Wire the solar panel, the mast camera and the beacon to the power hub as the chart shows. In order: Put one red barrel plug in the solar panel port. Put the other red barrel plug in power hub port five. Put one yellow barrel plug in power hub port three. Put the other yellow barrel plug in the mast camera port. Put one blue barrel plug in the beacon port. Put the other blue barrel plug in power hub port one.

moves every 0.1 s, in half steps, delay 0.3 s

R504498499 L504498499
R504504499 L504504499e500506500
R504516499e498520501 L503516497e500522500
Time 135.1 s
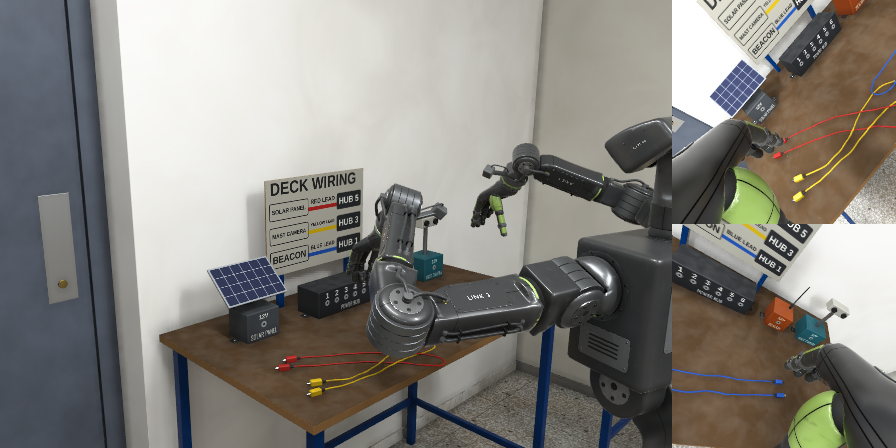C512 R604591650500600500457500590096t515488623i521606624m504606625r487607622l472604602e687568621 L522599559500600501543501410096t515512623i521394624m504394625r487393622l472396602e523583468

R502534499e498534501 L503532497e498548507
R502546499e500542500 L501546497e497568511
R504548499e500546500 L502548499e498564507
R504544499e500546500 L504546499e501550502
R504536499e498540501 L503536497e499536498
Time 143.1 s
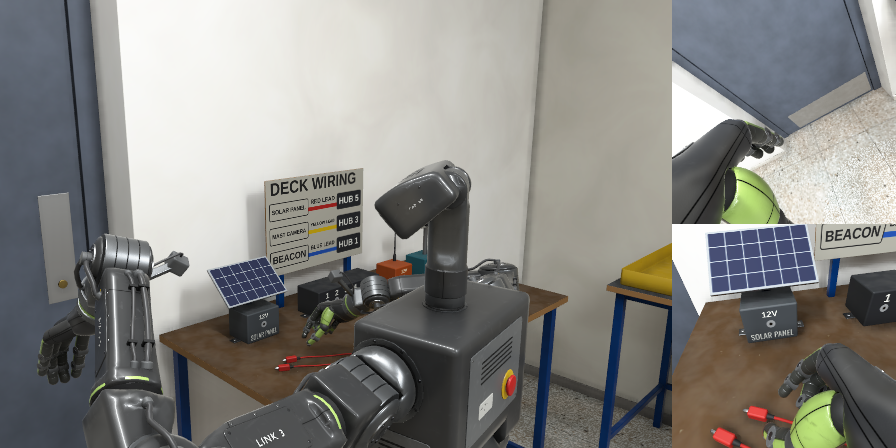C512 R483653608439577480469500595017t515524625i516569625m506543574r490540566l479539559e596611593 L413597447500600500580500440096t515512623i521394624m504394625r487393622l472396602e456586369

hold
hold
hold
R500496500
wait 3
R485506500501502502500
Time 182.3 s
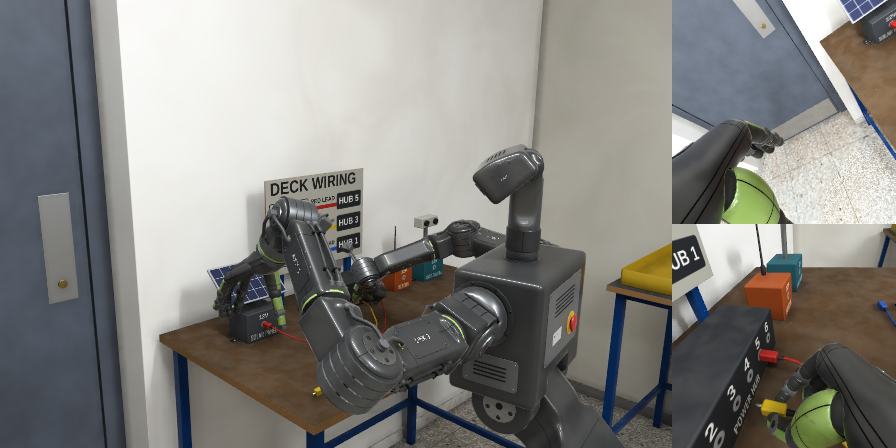C512 R518656688459577550577500564002t517535624i516559625m507545563r490543557l478542552e590600656 L462597510500600500579500439096t515512623i521394624m504394625r487393622l472396602e505586432

hold
R497498505500502500500
R487500512
R484500515500502500500
R486500515501502502500
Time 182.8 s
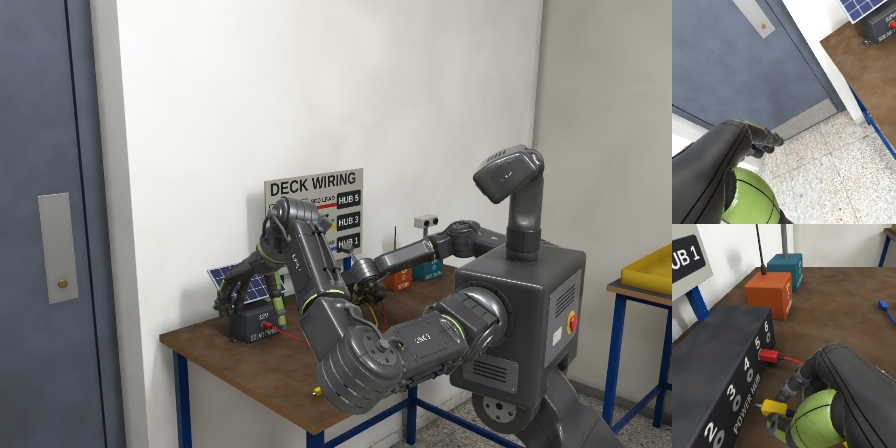C512 R518656688459576550577500564003t517534624i516559625m507545563r490543556l478542551e590600656 L462597510500600500579500439096t515512623i521394624m504394625r487393622l472396602e505586432

R490498514
R489498512
R492498509
Rt501507498i501492498
Rt502509498i502491497l501500500
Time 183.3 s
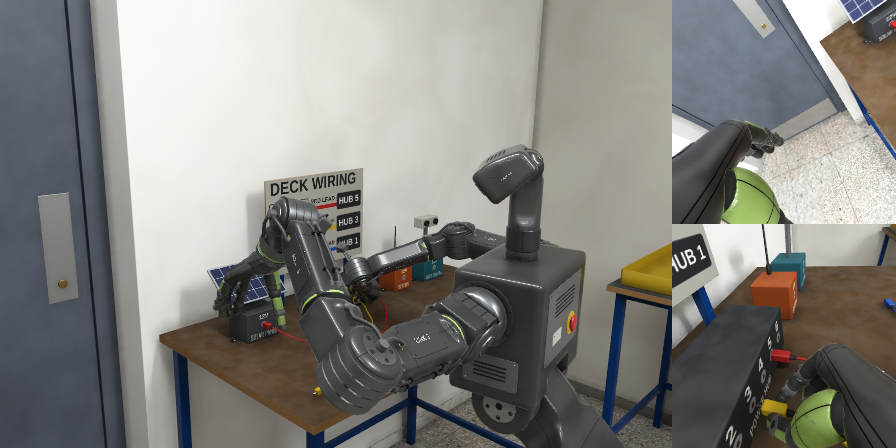C512 R514656691459576550578500563003t517534624i516559625m507545563r490543556l478542552e587601654 L462598510500600500579500439096t515512623i521394624m504394625r487393622l472396602e505586432

R501500504t502510497i502489496
Rt502512497i502487496m500500499
R499500504t504521492i504479491m500500501r499499501
R497500505t505531485i506470484
R493498504i503468483m499500500
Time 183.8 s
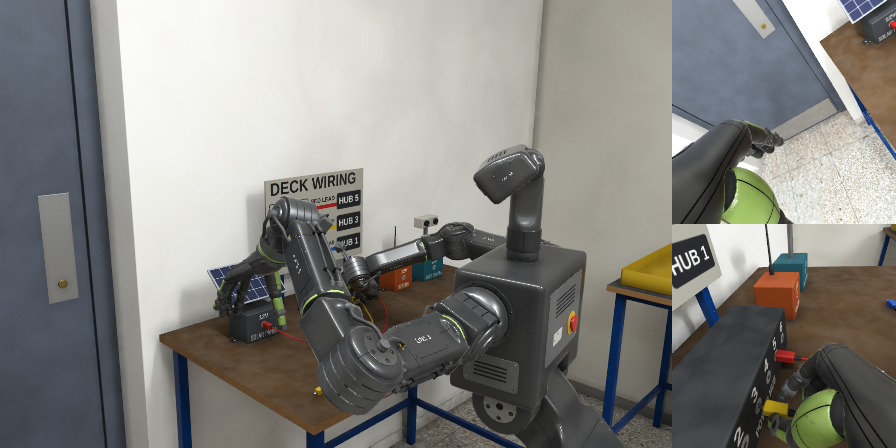C512 R513656692459576550578500563002t515535624i516559625m507545563r490543556l478542551e585601654 L463597509500600500579500439096t515512623i521394624m504394625r487393622l472396602e505586432

R490500503t507530485i499468482m500500499r500501499
R490500503t510530485i504468483l500500499
R489500505i505469484
R488502508
R486504510
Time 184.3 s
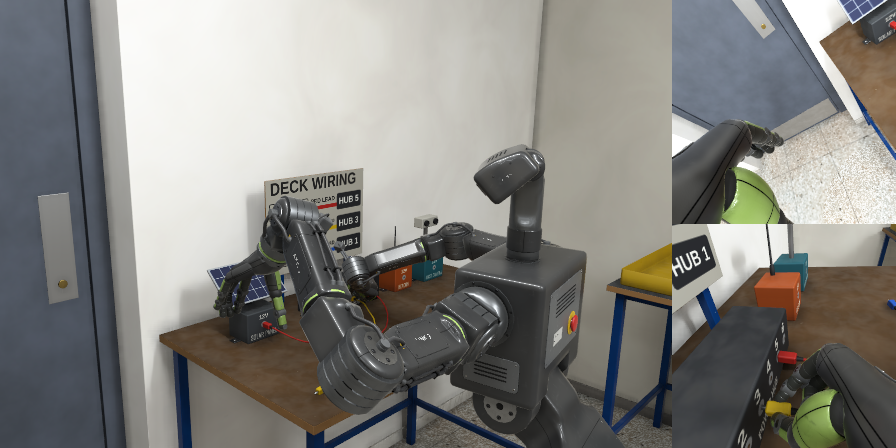C512 R513656693460576551578500562000t512537623i517559625m506545563r490543557l478542552e585601653 L463597510500600500579500439096t515512623i521394624m504394625r487393622l472396602e505586432

R485504511
hold
hold
Rt511529485i506468483
hold
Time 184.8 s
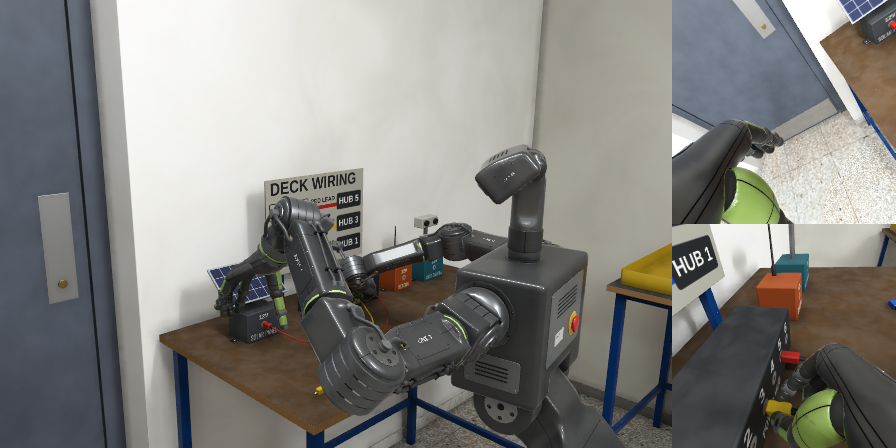C512 R512656693460576551578500562000t513538623i517560625m507545563r490543556l478542551e583601652 L463597509500600500579500439096t515512623i521394624m504394625r487393622l472396602e505586432

R493500504t511525489i505472487
R496500501t511522491i505476489
R500500500t510519492i504478491
R504500499t510518493i504480492
R503498497t509517494i503481493
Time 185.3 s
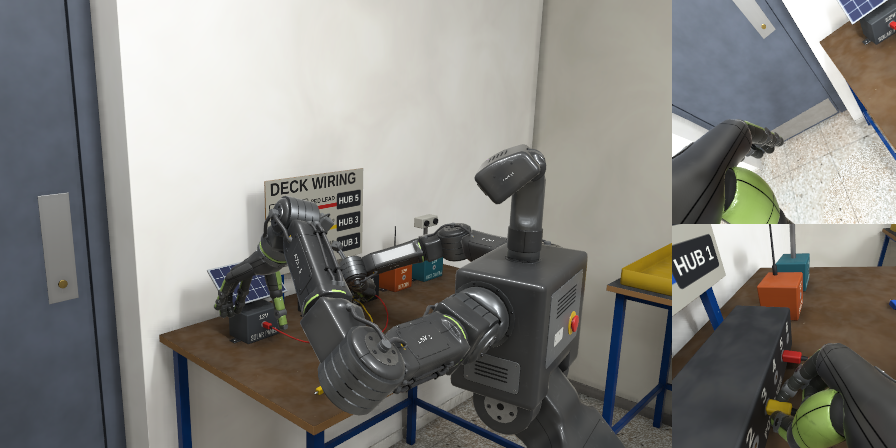C512 R511656694460576551578500562000t514537623i516560625m507545563r490543556l478542551e583601652 L463597509500600500579500439096t515512623i521394624m504394625r487393622l472396602e505586432

R504498499t508516494
Rt507516494i502482493
R502498499t507516494i503483493
Rt507515495i503484494
hold
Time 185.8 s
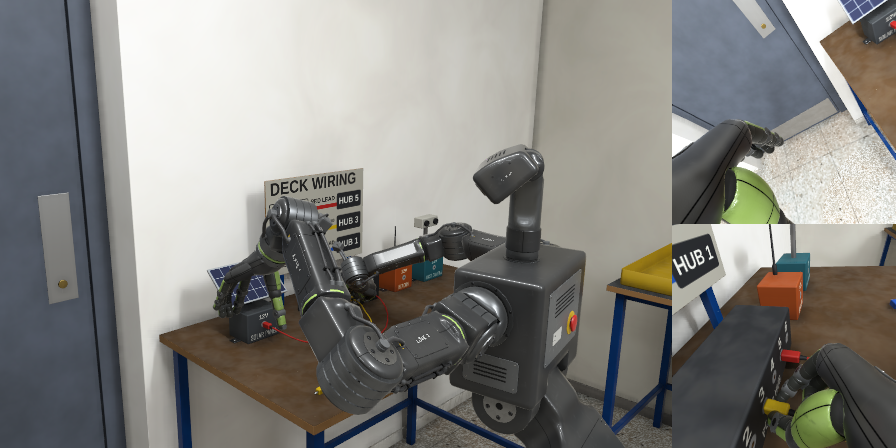C512 R512656693459576551578500563001t516536624i516559625m507545563r490543556l478542551e584601653 L462597510500600500579500439096t515512623i521394624m504394625r487393622l472396602e505586432

hold
R502498499
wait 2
Rt503508497i501492497
R500498500t499500500i500499500
Rt500498500i500502500
Rt501496500i500504500
Rt500490500i499508499m500500502r500499502l500499501
R503498501i499509499m500500506r500498505l501497503
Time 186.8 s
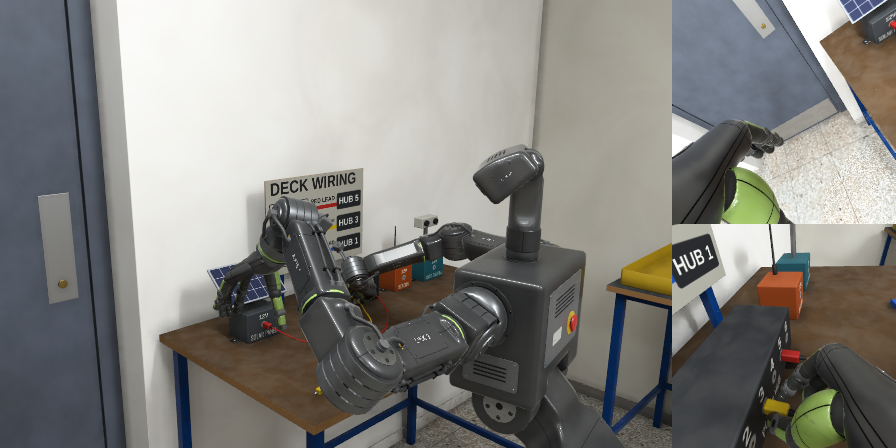C512 R512656693459576551578500563003t516535624i517561626m507545563r490543556l478542551e584601653 L463597510500600500579500439096t515512623i521394624m504394625r487393622l472396602e505586432

Rt499494500i499505500r500499504l501498505
Rt499497500m500500506r500497504
Rm500499505r500498504
R505498503i500499500m500499504l500500502
Rr500500502
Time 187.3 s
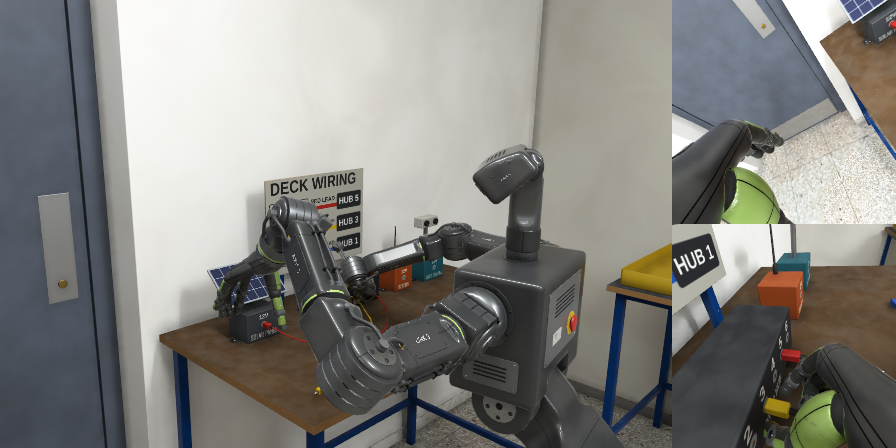C512 R512656693459576550578500563017t516525624i515570625m507545569r490542560l479539555e584601653 L462597510500600500579500439096t515512623i521394624m504394625r487393622l472396602e505586432

Rm500500502r500500502l500500502
R502498499
Rl501500502
R505486496r500501501
R510466491
R513454475500496500500
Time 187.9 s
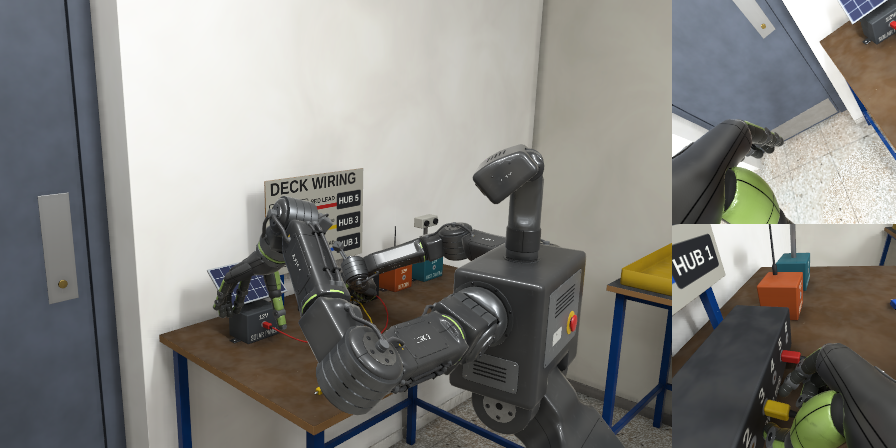C512 R512656693459576551578500563017t516524624i515570625m507543574r490540565l478539558e584601653 L462597510500600500579500439096t515512623i521394624m504394625r487393622l472396602e505586432

R511454453500486500500
R505466436500476500500
R498486425500470500500
R492498421500466500500
R492502419500464500500
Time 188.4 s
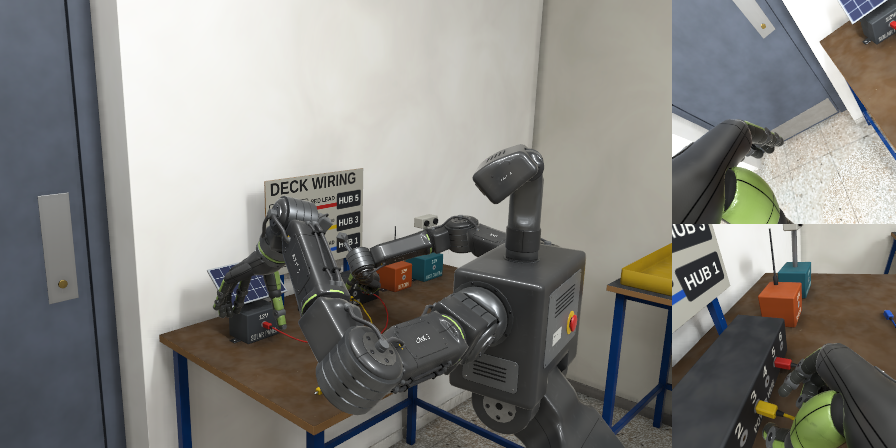C512 R514647685456576548573500568017t516524624i515570625m507543574r490540566l479539559e588596655 L463597510500600500579500439096t515512623i521394624m504394625r487393622l472396602e505586432

R492502419500462500500
R492502419500464500500
R492500419498464501500
R492500419497464499500
R492500421500464500500
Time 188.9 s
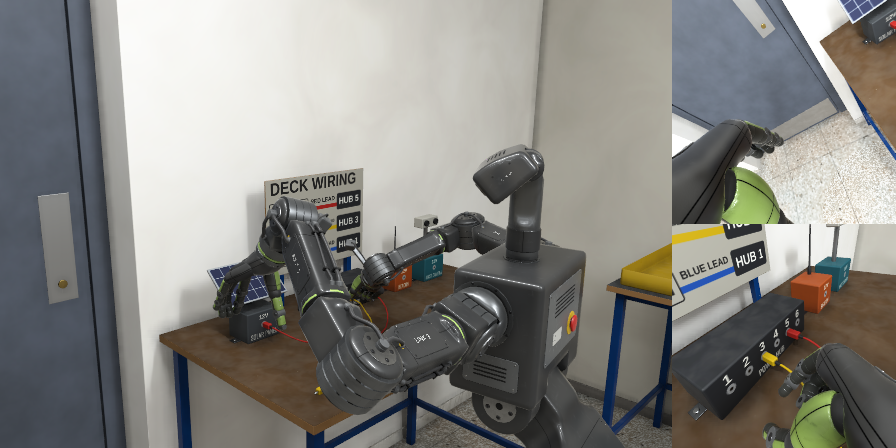C512 R511646663443576531547499588017t516524624i515570625m507543574r490540566l479539559e593594657 L462598510500600500579500439096t515512623i521394624m504394625r487393622l472396602e505586432

R490500419500464500500
R490502419500464500500
R492502419500464500500e486490494
R492502419498464501500e486494494
R490498419498464501500e483496493
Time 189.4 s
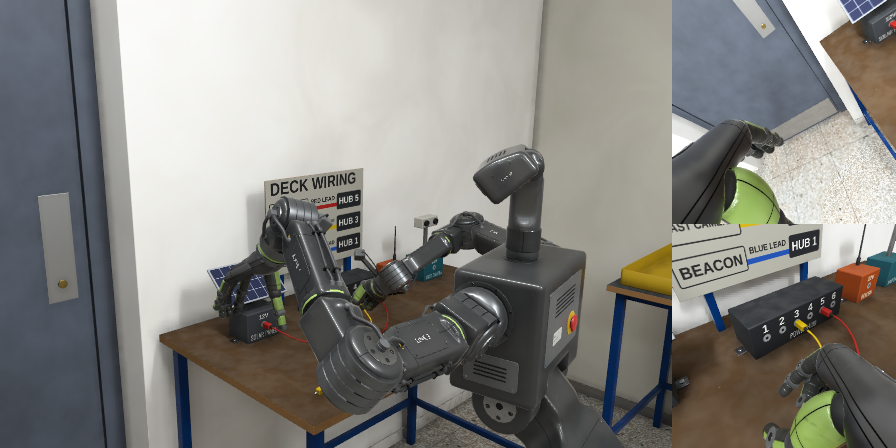C512 R508647640436576510515499599017t516524624i515570625m507543574r490540566l479539559e592594656 L462597510500600500579500439096t515512623i521394624m504394625r487393622l472396602e505586432

R490500419499464498500
R488500420500464500500
R489502418500462500500
R490500419500464500500
R490500419500464500500
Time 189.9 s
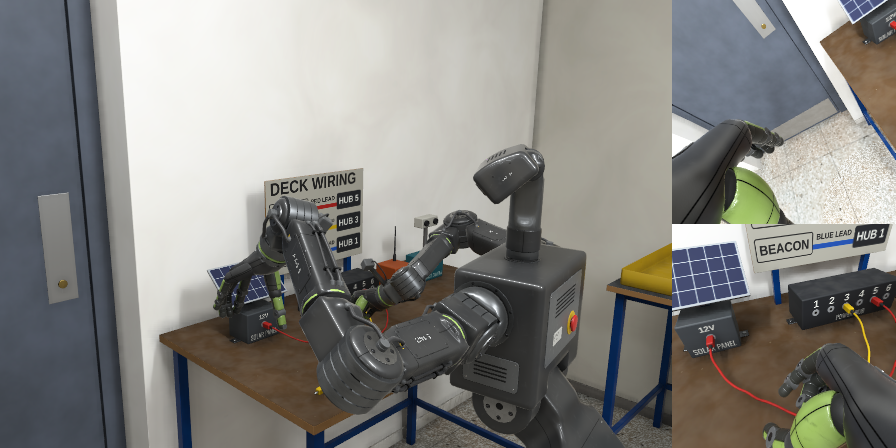C512 R505647617437576488481500598017t516524624i515570625m507543574r490540566l479539559e587593654 L463597510500600500579500439096t515512623i521394624m504394625r487393622l472396602e505586432

R487500418498464501500
R488500420498464501500
R488500420500464500500
R489508422500464500500e469500480
R490518426500466500500e469506480
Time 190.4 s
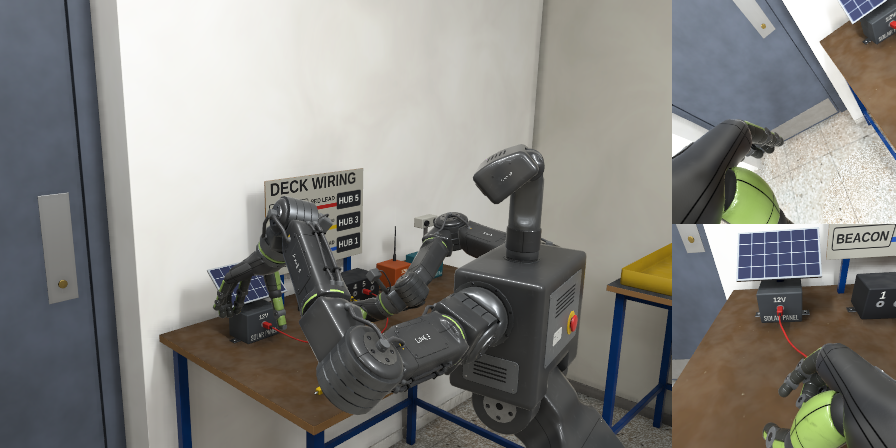C512 R501648593444576468450500586017t516524624i515570625m507543574r490540566l479539559e580593651 L463597509500600500579500439096t515512623i521394624m504394625r487393622l472396602e505586432

R494528445500474500500e473514481
R498538473
R503534495
hold
R503500501
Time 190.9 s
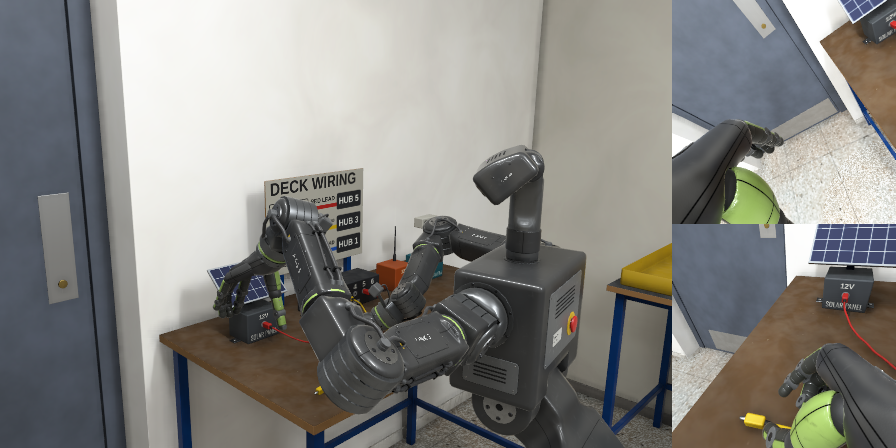C512 R499653574456577454427500569017t516524624i515570625m507543574r490540566l479539559e572595645 L463597509500600500579500439096t515512623i521394624m504394625r487393622l472396602e506585432

hold
hold
hold
hold
R501498502
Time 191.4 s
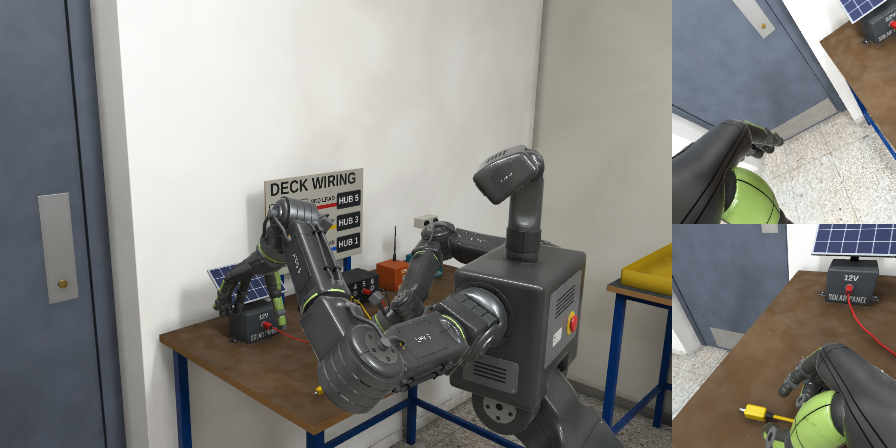C512 R499657574456577454428500569017t516524624i515570625m507543574r490540566l479539559e571599645 L463598509500600500579500439096t515512623i521394624m504394625r487393622l472396602e505585432

hold
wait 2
R488506487500498500500
R472516477
R471526475
R480530481498498501500
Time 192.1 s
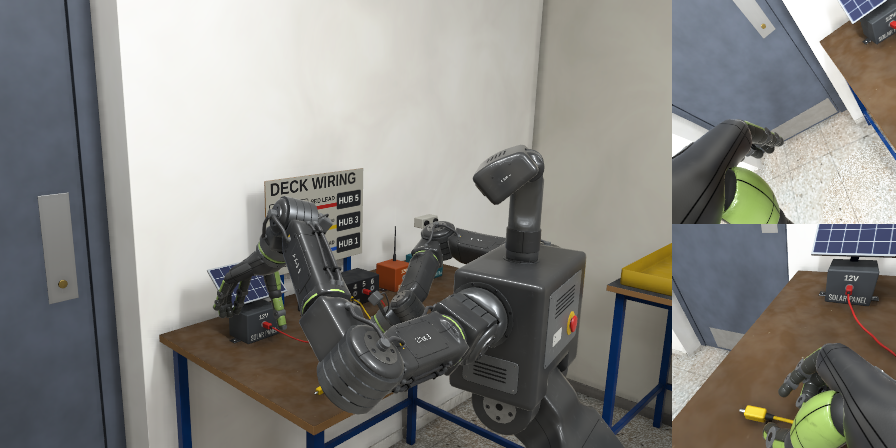C512 R498657574456577454428500569017t516524624i515570625m507543574r490540566l479539559e571599645 L463597509500600500579500439096t515512623i521394624m504394625r487393622l472396602e505585432

R491528492
R500524500
R504514501
hold
Rt499504500i500496500m499500499
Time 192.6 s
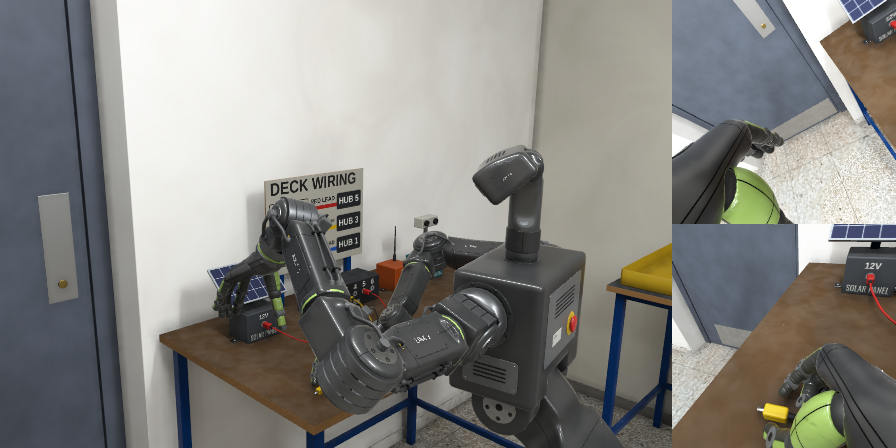C512 R492664569456576452426500568017t516524624i515570625m507543574r490540566l479539559e565604640 L462598509500600500579500439096t515512623i521394624m504394625r487393622l472396602e506585432

Rt500510498i501490498m500500497r500500497l500500498
Rt500516496i502483496
R503500501t500515496i502485496m500500497r500500497l501500497
Ri501491497m500500497r500500497
Rt499505499i500496499m500500497r500500497l501501498
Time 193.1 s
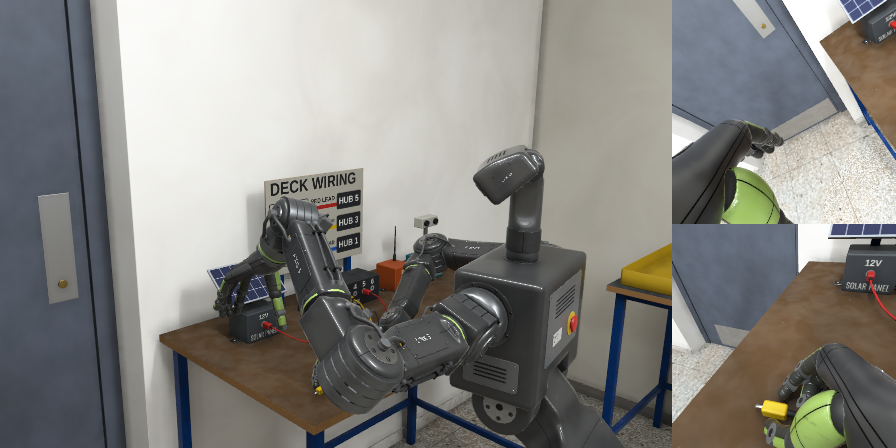C512 R493665569456576452426500568008t517530623i516563624m506543572r490540564l479539558e565606640 L463598509500600500579500439096t515512623i521394624m504394625r487393622l472396602e505585432

Rt499501500i499500500m500500497r500500497l500500498
Rm500500497r500500497l500500498
R503498501t499502500i500498500m500500497l500500498
Ri500497500m500500497r500501498l500501498
Rt499503500m500501498
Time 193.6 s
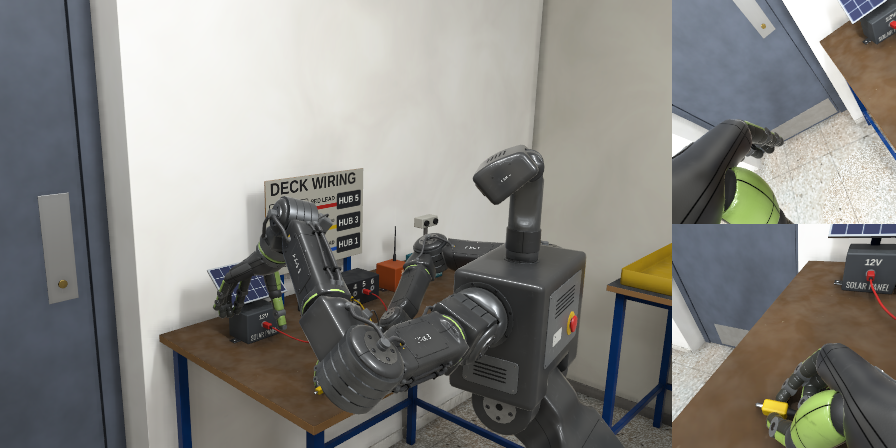C512 R493665569456576452426500568003t517534623i516560624m507544568r490540560l479540555e565606640 L463597509500600500579500439096t515512623i521394624m504394625r487393622l472396602e506585432

Rt499504499i500496499m500501498l500501499
R502496499t499505499i500495499r500501499l500501499
R502476499t500507498i501493498
R502450499t500505499i501495499r499501499l500501499
R501432504500502500500r499501499
R502426512500506500500e506446506
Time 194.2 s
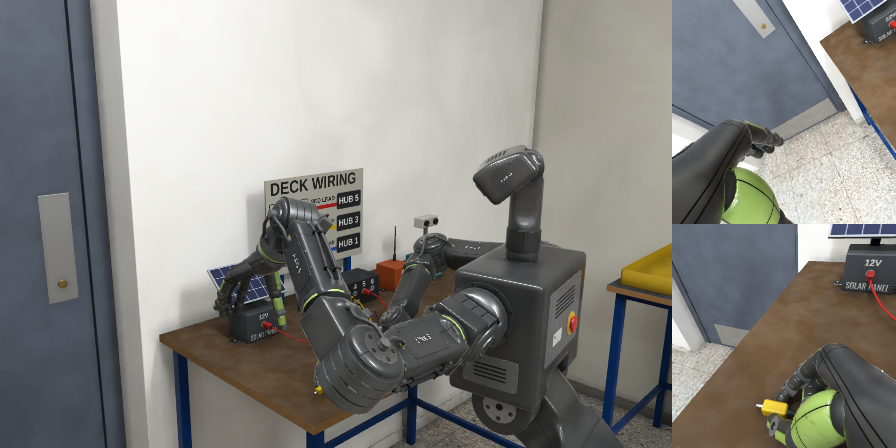C512 R493665569456576452427500568003t516534623i516560624m507545564r490541558l478541552e566606640 L463598509500600500579500439096t515512623i521394624m504394625r487393622l472396602e506585432

R502432533501516502500e511450509
R500446554501526502500i501494498e516464512
R501466571498532501500e518480511
R501486577500536500500t501506499
R499494578500538500500
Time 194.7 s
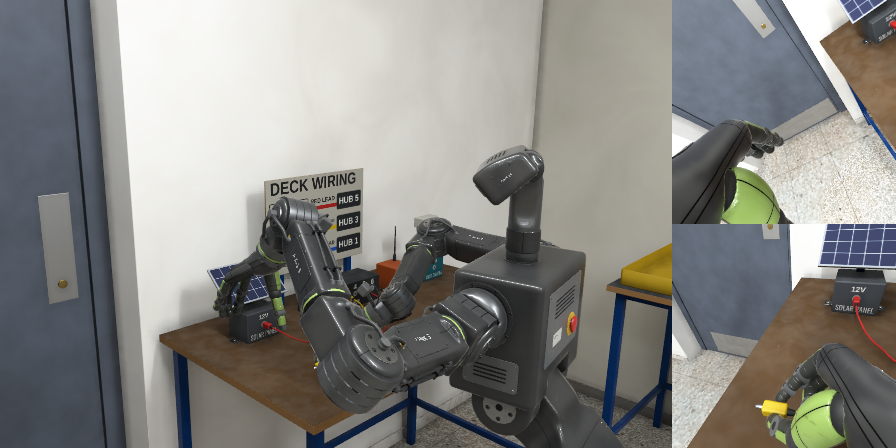C512 R493649573454576455431500572003t516534623i516560625m507545563r490542556l478542551e567594642 L463598509500600500579500439096t515512623i521394624m504394625r487393622l472396602e506585432

R498496576500538500500t501507498
R501496577500538500500t500506498
R501494577500538500500
R499494578500538500500
R499494578500538500500
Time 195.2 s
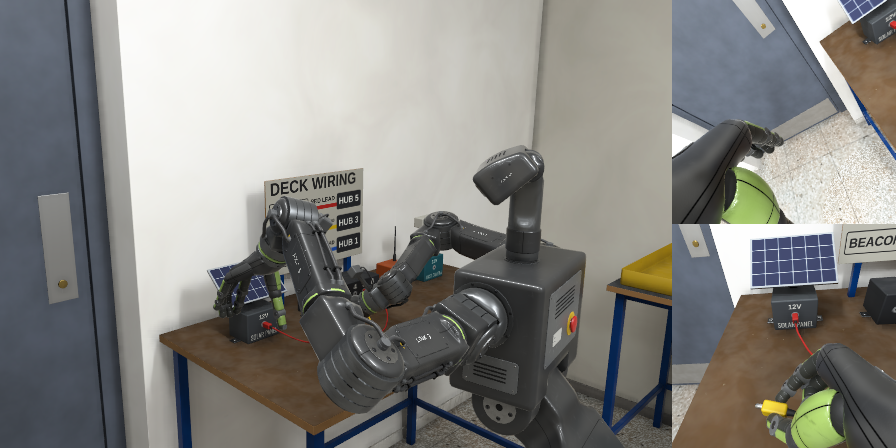C512 R491645594441576472458500591003t516534624i516559625m507545563r490542556l478542551e572592645 L463598510500600500579500439096t515512623i521394624m504394625r487393622l472396602e506585432

R499494578502538499500
R500494573502536499500
R499496563500532500500
R500496548500524500500
R502496527500514500500
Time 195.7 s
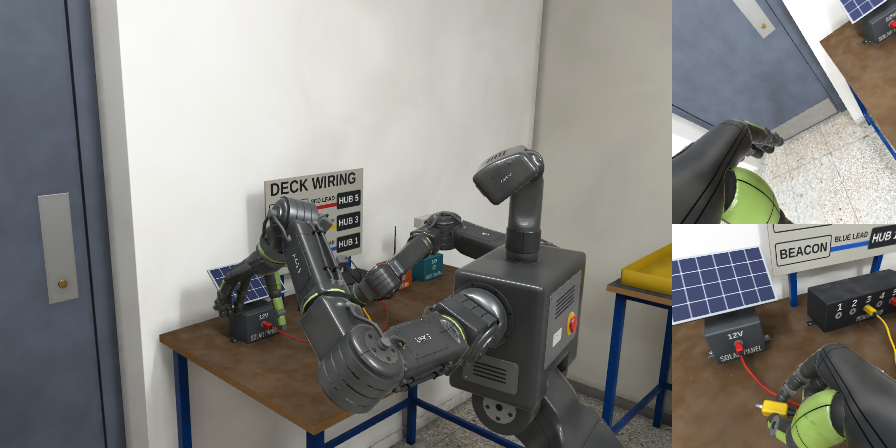C512 R490644616436577495492500600003t516534624i516559625m507545563r490542556l478542551e574592647 L463597510500600500579500439096t515512623i521394624m504394625r487393622l472396602e506585432

Rt501506499
hold
hold
hold
hold
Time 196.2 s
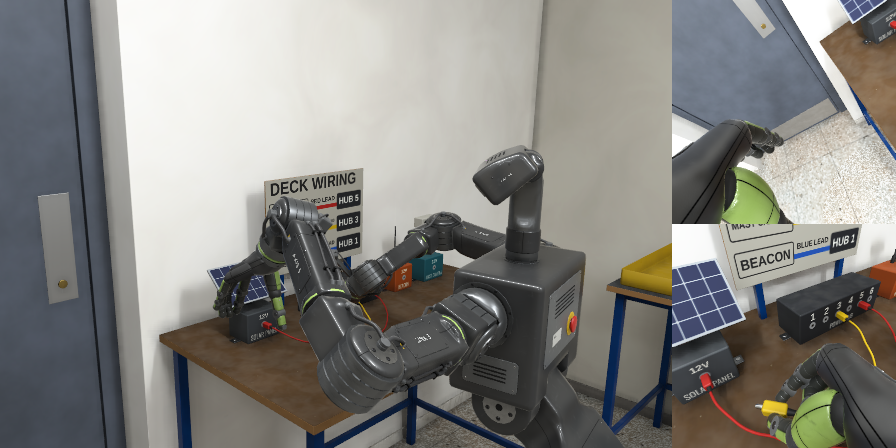C512 R489643627436577506511501599003t516534624i516559625m507545563r490542556l478542551e574592647 L462597510500600500579500439096t515512623i521394624m504394625r487393622l472396602e506585432

B500497500
B499491500
B498483500
R506498505501500502500 B497476500
B496470501
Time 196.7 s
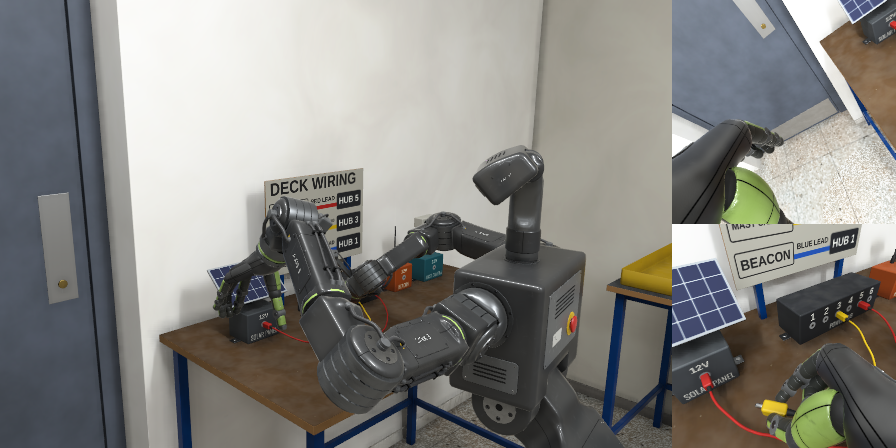C512 R489643627436577507511500599003t516534624i516559625m507545563r490542556l478542551e574592647 L463598510500600500579500439096t515512623i521394624m504394625r487393622l472396602e506585432

R505498503 B495464501
B494458500
B494452500
Rt502506498i500495499 B494447501
B493442501
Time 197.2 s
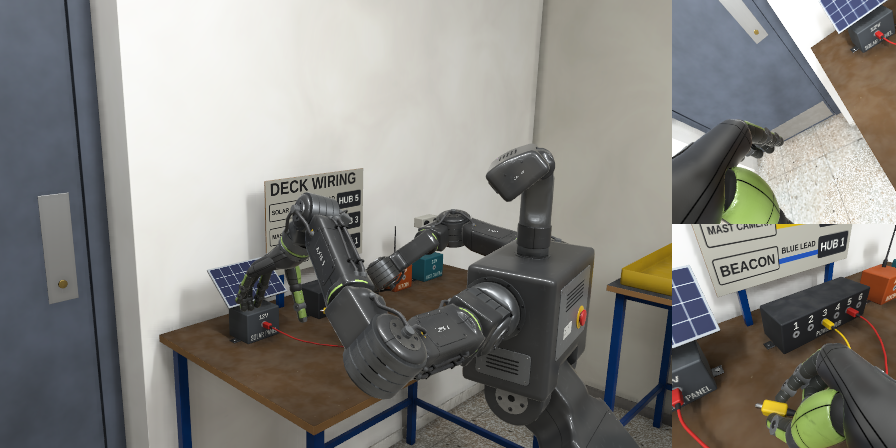C512 R499643637436576507510500599003t516534624i516559625m507545563r490542556l478542551e584592657 L473598519500600500580500439096t515512623i521394624m504394625r487393622l472396602e516585442

B492439500
Rt501506498i501493498 B492436500
B491433501
B491431501
B491429501
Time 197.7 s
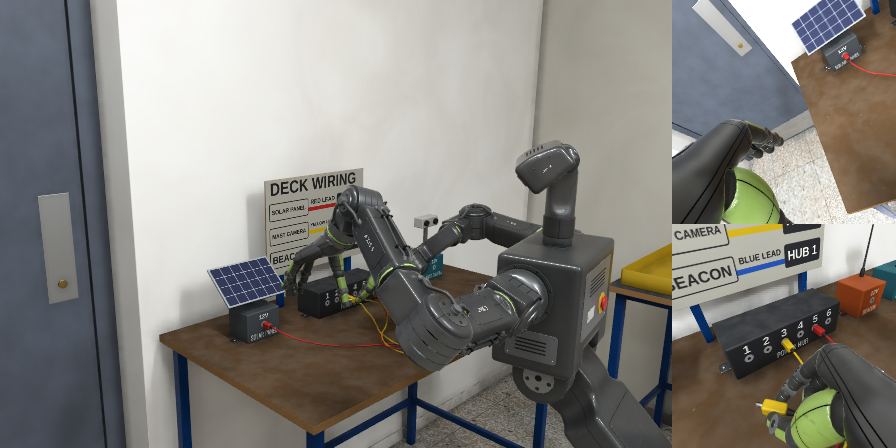C512 R520643658436576507510500599002t517535624i516560625m507545563r490542556l478542551e604592678 L493598541500600500580500440096t515512623i521394624m504394625r487393622l472396602e537585463

B491428500
B491427500
Rt499506499 B491428501
B491430501
B491432501
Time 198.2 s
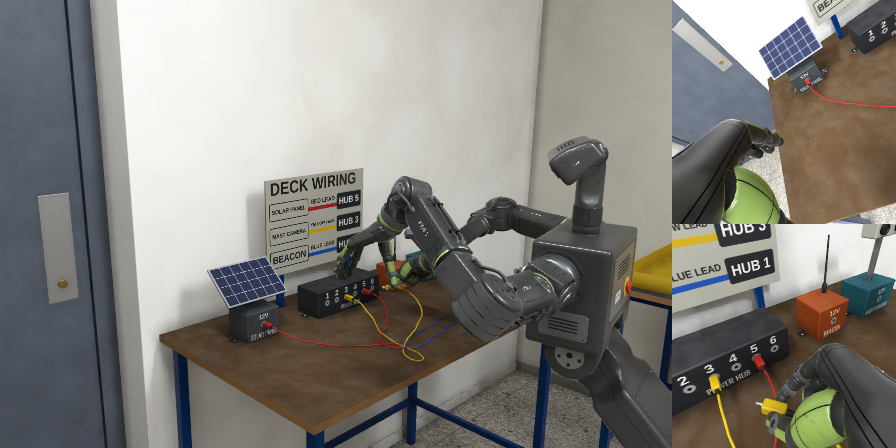C512 R546643685436576506510500599002t518535624i516560625m507545563r490542556l478542551e631592705 L520598567500600500580500440096t515512623i521394624m504394625r487393622l472396602e564585490

B492434501
B492436501
B492441500
B493446500
B494450500
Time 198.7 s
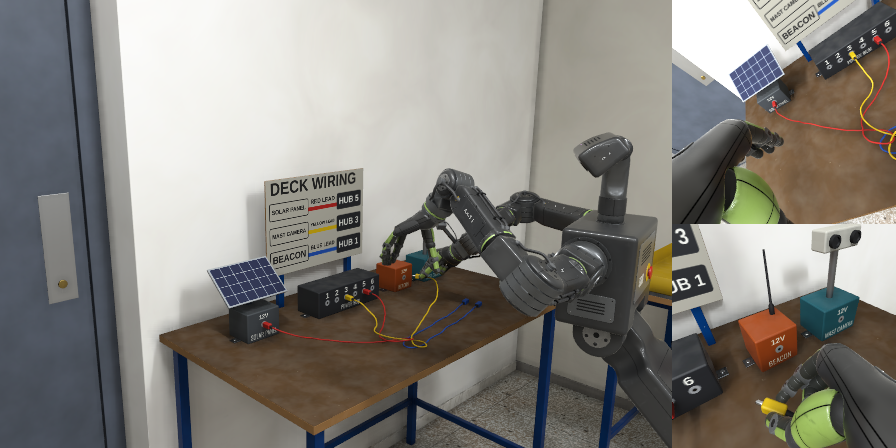C512 R573643712436576506510500600002t517535624i516560625m507545563r490542556l478542551e657592732 L547597594500600500580500440096t515512623i521394624m504394625r487393622l472396602e591585517

B495455501
B495461500
B496467500
B496473500
Rt498506498i501493498 B497480501
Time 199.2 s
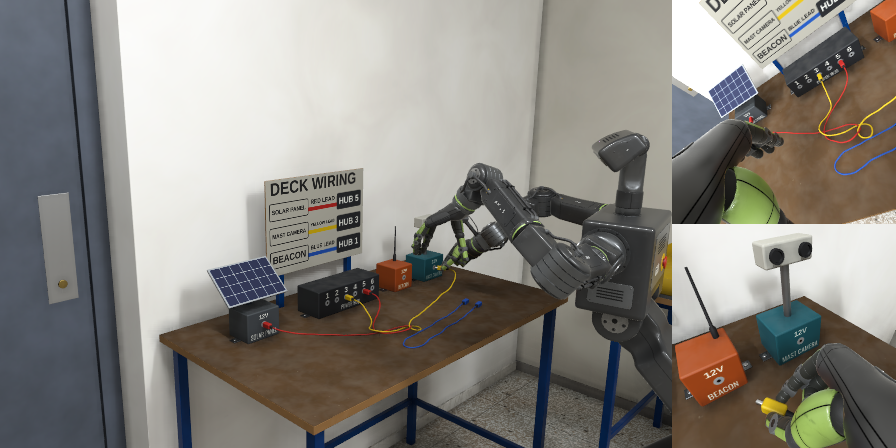C512 R593643733436576506510500600002t517535624i516560625m507545563r490542556l478542551e677592753 L568597615500600500580500440096t515512623i521394624m504394625r487393622l472396602e611585538

B498487500
B500494500
hold
hold
hold
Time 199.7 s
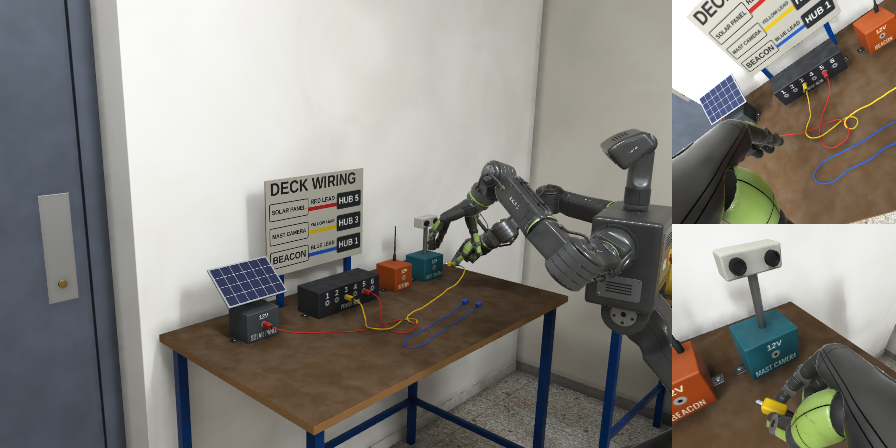C512 R603643743436576506509500600002t517535624i516560625m507545563r490542556l478542551e686592763 L577597625500600500580500440096t515512623i521394624m504394625r487393622l472396602e621585548

hold
hold
hold
hold
hold
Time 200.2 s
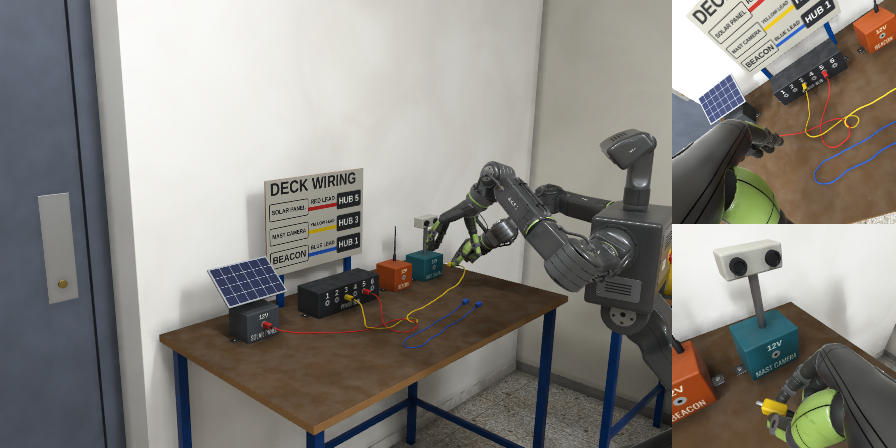C512 R602643742436576506510500600002t516535624i516560625m507545563r490542556l478542551e686592763 L577598625500600500580500440096t515512623i521394624m504394625r487393622l472396602e621585548

R504500507500510500500
R507502515500522500500
R506504521500532500500
R505506524500536500500e472496477
R506506525500538500500e468486472
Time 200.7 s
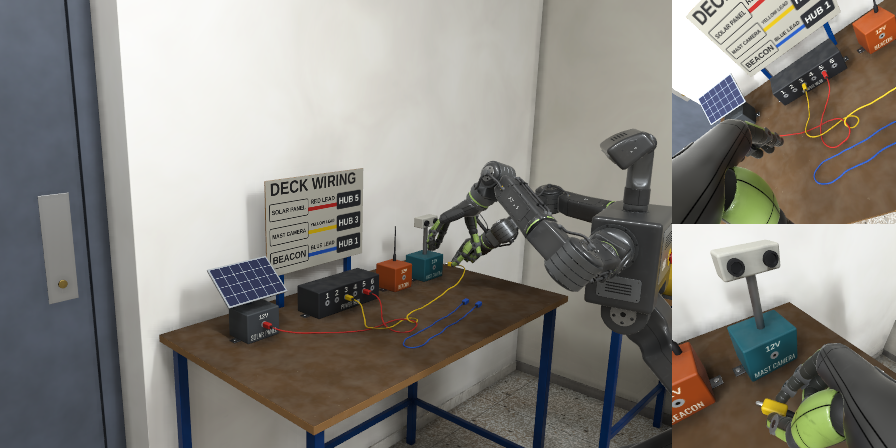C512 R603644743436576508512500599002t516535624i516560625m507545563r490542556l478542551e686593763 L577598625500600500580500440096t515512623i521394624m504394625r487393622l472396602e621585548

R506504527501538502500e468484470
R506506527500538500500e470488471
R504506528500538500500
R504506526500538500500
R504510528500538500500
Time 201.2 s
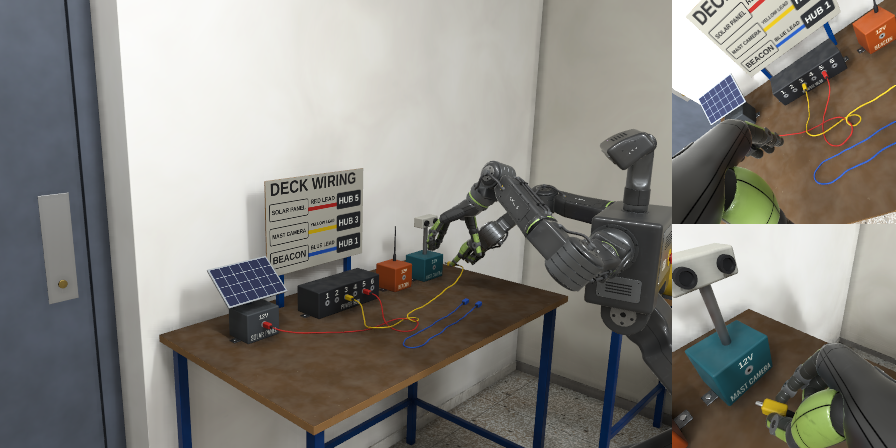C512 R604646750442576528544500590002t516535624i516559625m507545563r490542556l478542551e679591757 L577597625500600500580500440096t515512623i521394624m504394625r487393622l472396602e621585548

R497518532500534500500
R490528535500528500500
R485536532502518499500t499508498i501492498
R483532526t499509497i501491497
R492518515501500502500t500511496i502489496
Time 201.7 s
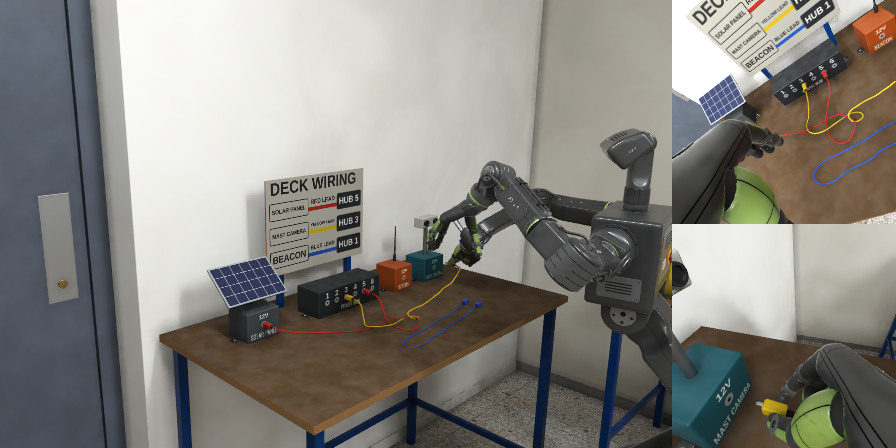C512 R604649759455577546572500569002t516535624i516559625m507545563r490542556l478542551e672595750 L577598625500600500580500440096t515512623i521394624m504394625r487393622l472396602e621585548

R499504504t500513495i502487495
Rt500511496i502490496r500501499
Rt500507498i501494498
R503498501
R494498508497500499500
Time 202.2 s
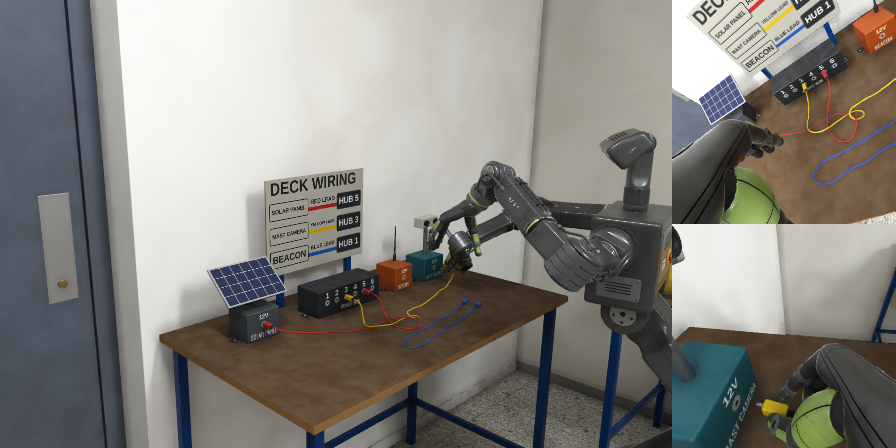C512 R601656765459576550577500563002t516535624i516559625m507545563r490542556l478542551e669600746 L577598625500600500580500440096t515512623i521394624m504394625r487393622l472396602e621585548

R486498515497500497500r500500501
R482498516
R486498515497498499500
R490496514
R491496513
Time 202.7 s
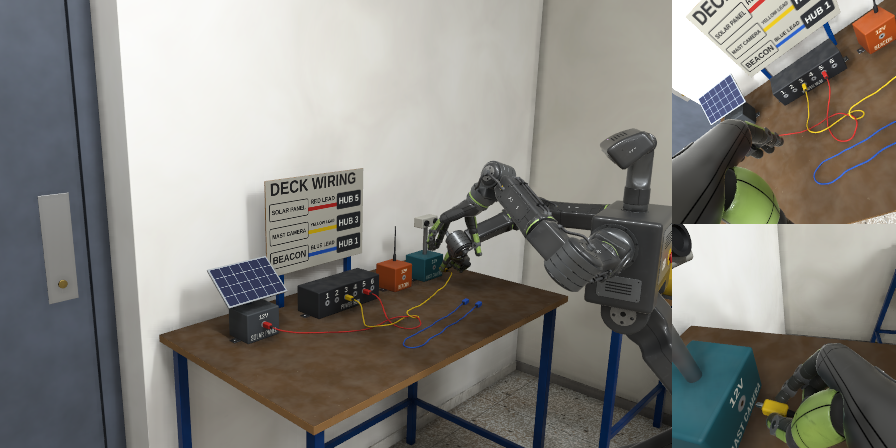C512 R599656766460578549577500563002t516534624i516559625m507545563r490543556l478542551e668600745 L577597625500600500580500440096t515512623i521394624m504394625r487393622l472396602e621585548

R496498508501500502500
R499498504i501493498
Rt501510497i501491497
Rt502511497i502489497r500500499
Rt502515495i502486495
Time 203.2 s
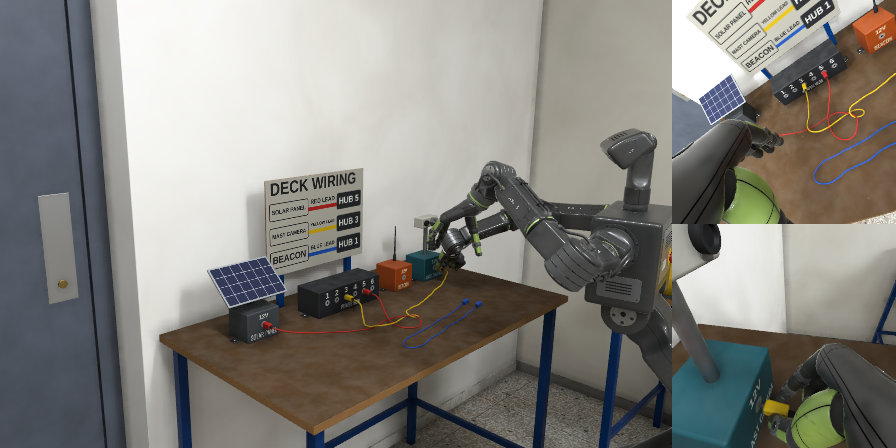C512 R595656769460578548577500564002t515535624i516559625m507545563r490543557l478542551e666601742 L577597625500600500580500440096t515512623i521394624m504394625r487393622l472396602e621585548

R499498504t504524490i505477490r500499500l501499501
R496498508t505532485i506469484r500500501
R492498509r500501500
R490500509t505531485r500501499l500501499
R486500510i507468484e491514486
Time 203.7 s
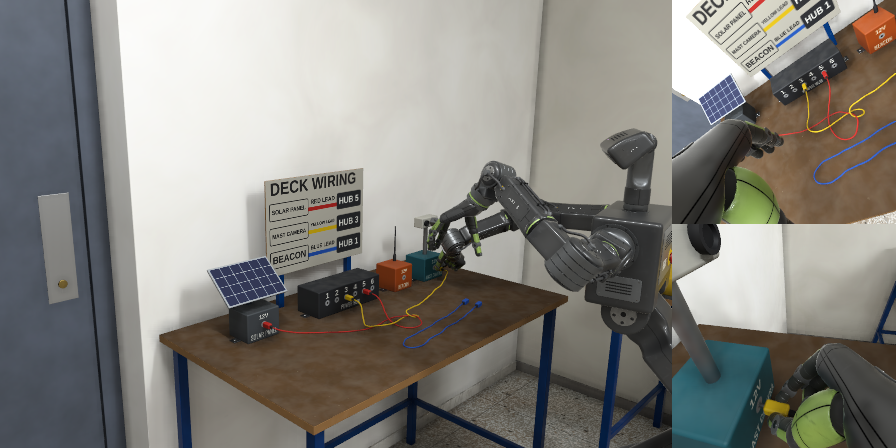C512 R595656769460578548577500564001t515536624i516559625m507545563r490543556l478542551e666601742 L577597625500600500580500440096t515512623i521394624m504394625r487393622l472396602e621585548

R485500513t506530485i506469484e490520486
R487502512
hold
hold
hold
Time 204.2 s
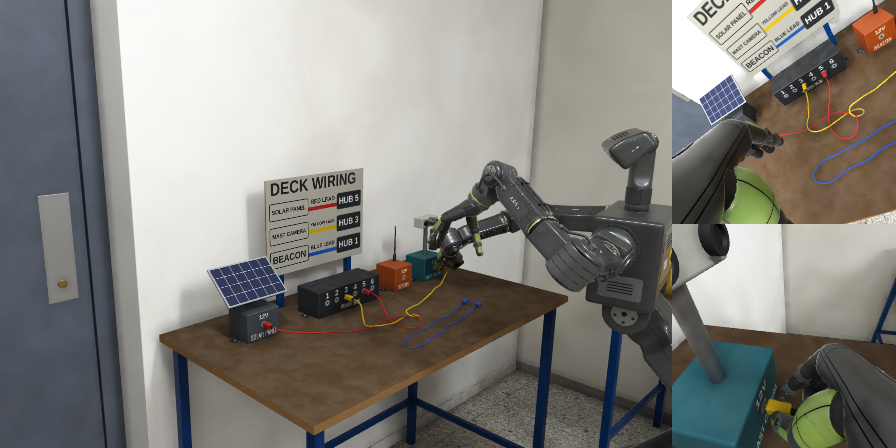C512 R594656770461579548578500563000t513538623i516560625m507545563r490543556l478542551e665603740 L578597624500600500580501440096t515512623i521394624m504394625r487393622l472396602e621585548

hold
R497500503t505526488i506469485m500501499
R500500500t504522490i505473488
R502500499t504520492i505476490
R505500496500500500500t503518493i504478491
Rt503517494i504479492
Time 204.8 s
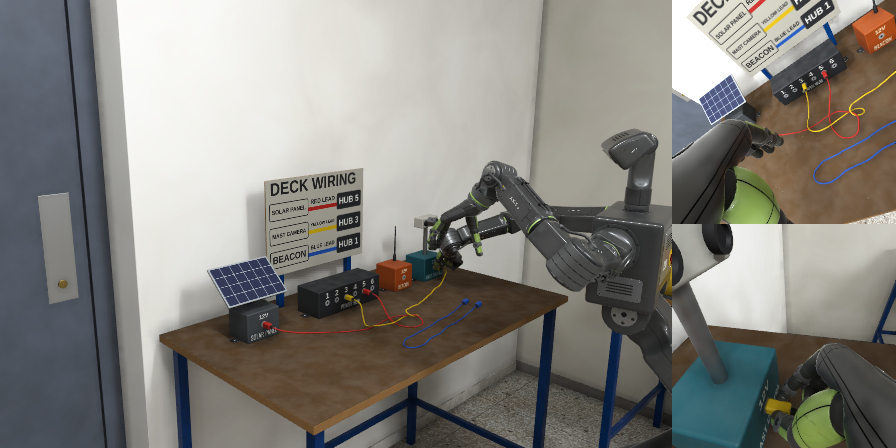C512 R594656770461578548577500563000t514538623i516560625m507545563r490543556l478542551e665604740 L577597625500600500580500440096t515512623i521394624m504394625r487393622l472396602e621585548

Rt502516494i504481493
Ri502481493
Rt500515494i501482493
Rt500511496i500486495
R502498499t500504499i501495499
R502498499t501499500i502501500
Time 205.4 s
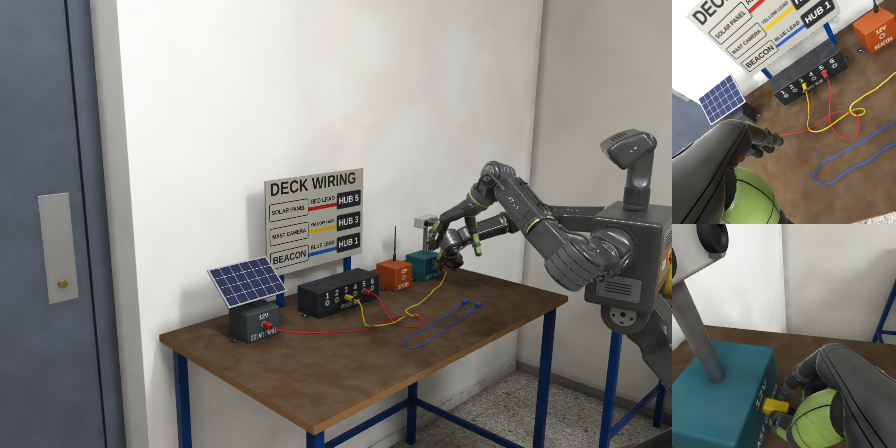C512 R594656770461578549578500563001t516537623i518560626m507546562r490543556l478542551e666603741 L577597625500600500580500440096t515512623i521394624m504394625r487393622l472396602e621585548

Rt501497500i501503500
Rt500495500i501505500
Rt500490501i500508500m500499505r500498503l500498504
Rt500491501i499506500m500499506l500499503
Ri498503500m500500506r500498507l501498506
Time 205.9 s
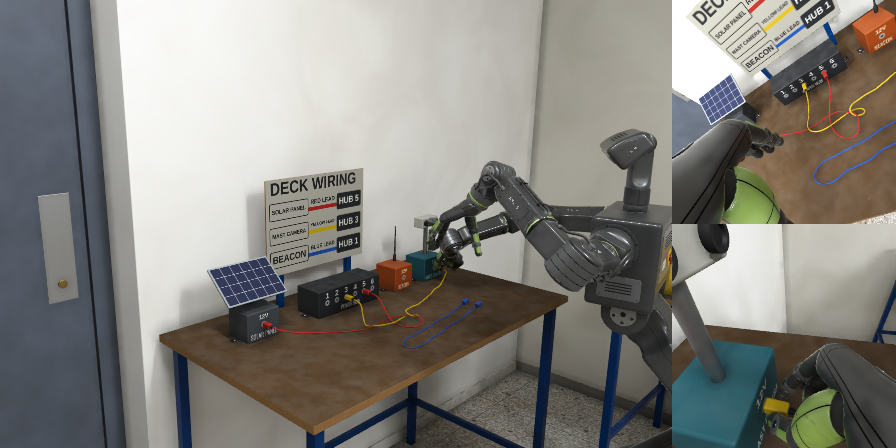C512 R594656770461578548577500563004t515535624i517563626m507546562r490543556l478542551e666603741 L577597625500600500580500440096t515512623i521394624m504394625r487393622l472396602e621585548

Ri498500500m499500506r500500504l500500503
R505498503m499499505r500500503l500500503
Rt500499500m500499504r500500502l500500502
Rr500500502
Rr500500502
